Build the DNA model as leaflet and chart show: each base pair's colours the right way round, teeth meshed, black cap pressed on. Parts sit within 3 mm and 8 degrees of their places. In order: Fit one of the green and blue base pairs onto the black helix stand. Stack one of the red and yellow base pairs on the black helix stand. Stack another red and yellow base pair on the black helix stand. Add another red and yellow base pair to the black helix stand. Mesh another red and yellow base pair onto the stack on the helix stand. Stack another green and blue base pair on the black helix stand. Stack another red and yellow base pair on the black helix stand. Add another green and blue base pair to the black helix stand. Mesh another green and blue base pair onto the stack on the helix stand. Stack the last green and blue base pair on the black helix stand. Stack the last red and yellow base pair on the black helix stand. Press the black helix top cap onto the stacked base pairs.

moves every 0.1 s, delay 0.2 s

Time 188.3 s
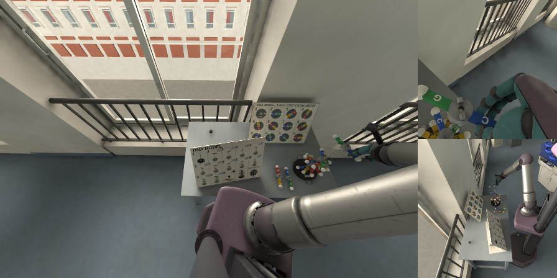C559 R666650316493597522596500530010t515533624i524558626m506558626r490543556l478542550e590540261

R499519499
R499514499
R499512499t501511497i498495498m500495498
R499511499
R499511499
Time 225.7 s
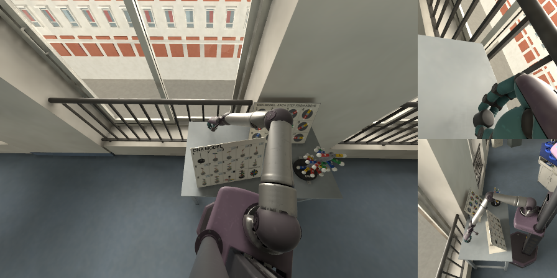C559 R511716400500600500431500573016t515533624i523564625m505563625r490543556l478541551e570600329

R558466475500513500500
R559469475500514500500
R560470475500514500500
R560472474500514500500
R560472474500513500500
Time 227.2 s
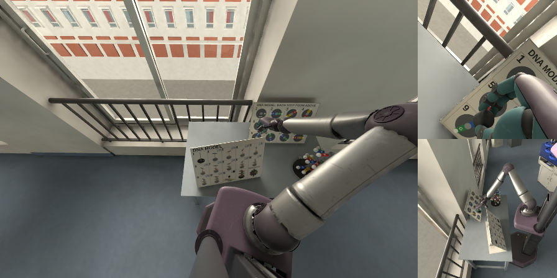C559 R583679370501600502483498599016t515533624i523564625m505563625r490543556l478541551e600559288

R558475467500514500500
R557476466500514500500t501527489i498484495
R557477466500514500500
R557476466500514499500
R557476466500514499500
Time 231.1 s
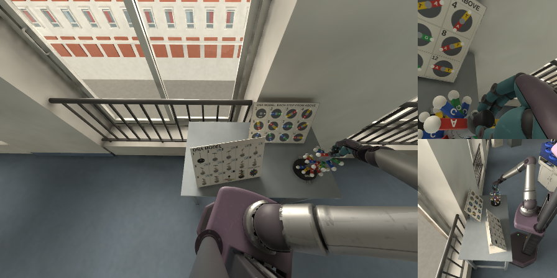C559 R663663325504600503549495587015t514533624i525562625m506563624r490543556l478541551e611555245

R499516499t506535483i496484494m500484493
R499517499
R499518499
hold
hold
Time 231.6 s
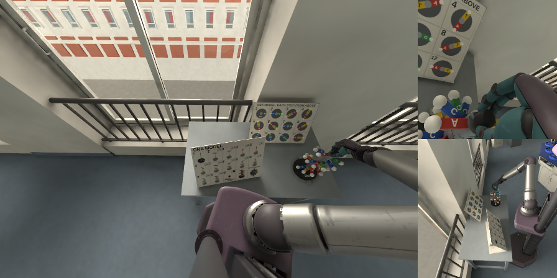C559 R663664326505600504549494587015t514532624i524562625m506563624r490543556l478541551e612555246

R498508499t505533485i497486495m500486494
R498500499t504525491i498490497m500490497
R499499499t503517494i499493498m500493498
R499499499t503513497i499495499m500495499
Rt502510497i499497499m500496499
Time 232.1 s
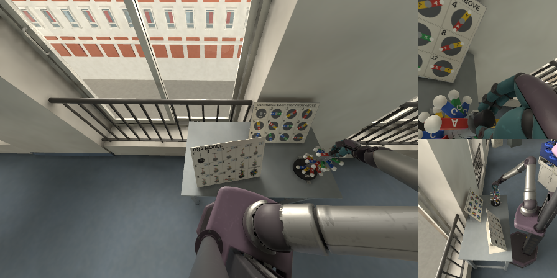C559 R663663325504600503549495587016t513532624i524563625m506563624r490543556l478541551e610555245

Rt502508498i499498499m500497499
R499499499t502506499i499498500m500498500r500500501
R499497499t501505499i499498500m500498500l501500501
R499495499t501504499i499499500m500499500r500499502l501499502
R499494499r500499503l501499503
Rt501503499r500499503
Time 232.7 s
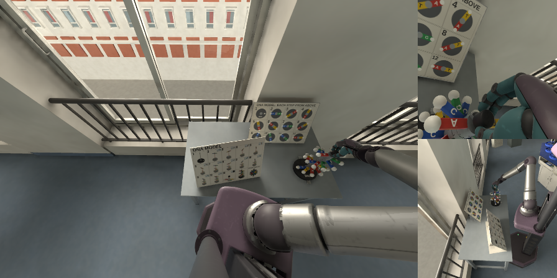C559 R662663325504600503549496587019t514531624i524565625m506564625r490543557l478541551e610555244

Rr500499503l500499502
Rl500499502
Ri500498500r500499502
Rt500503500l501500502
Rm500498499
Rt500502500i500499500m500499500l500500501
Rt500500499i500500499m500499500r500500499l500500499
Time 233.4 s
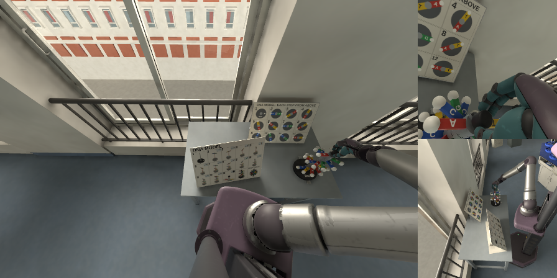C559 R662662325504600503549496587021t514530625i524566626m506565626r490541562l479540556e609554244

Rt500498500i500502500m500502500
Rt500496500i500505500m500504500l500500499
Rt500489500i499510500m500511499r500500501l500500501
Rt500485500i500513500m500514500r500500502l500500502
hold
Rt501493500i500505500m500505500r500500502l501500502
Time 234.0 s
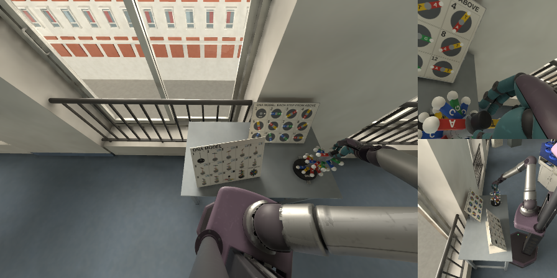C559 R662662325504600503549496587040t514520625i524575626m506575626r490541562l478539556e609554244

Rr500500502
Rr500500502l501500502
Rr500500502
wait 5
R498494500t500489500i500512500m500512500
R498485500t500487500i500513500m500513500
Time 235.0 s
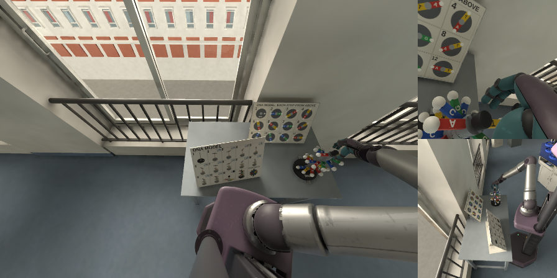C559 R662662325504600503549496587052t515513625i524580626m506580626r490541566l479539559e610554244

R496473498
R493461494
R487452490
R482447486e465475478
R479448485
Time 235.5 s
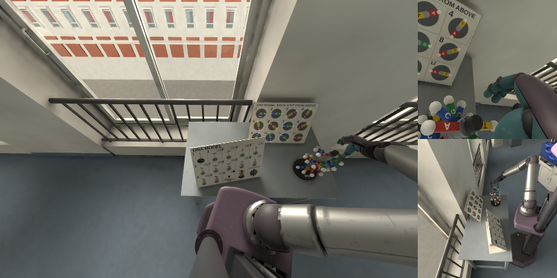C559 R661650323504600503549496587078t515500625i524593626m506593626r490541566l479539559e603548241

R480454485
R483462487
R487472490
R492481494
R496490497
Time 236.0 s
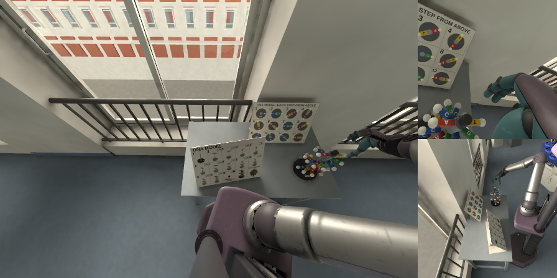C559 R654633318504600503549496587078t515500625i524593626m506593626r490541566l479539559e590540234

hold
hold
hold
hold
hold
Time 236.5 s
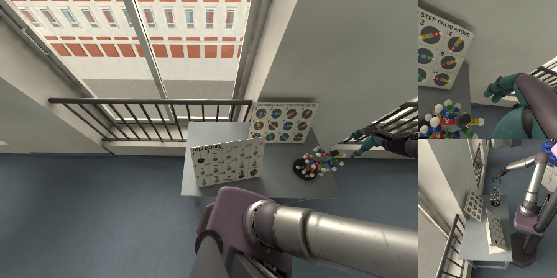C559 R652629317504600503549496587078t515500625i524593626m506593626r490541566l479539559e586538233

hold
hold
hold
hold
hold
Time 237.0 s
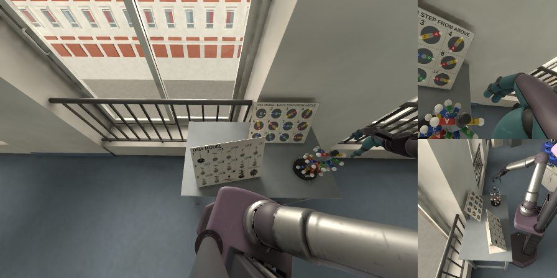C559 R653629317504600503549496587078t515500625i524593626m506593626r490541566l479539559e586538233

done
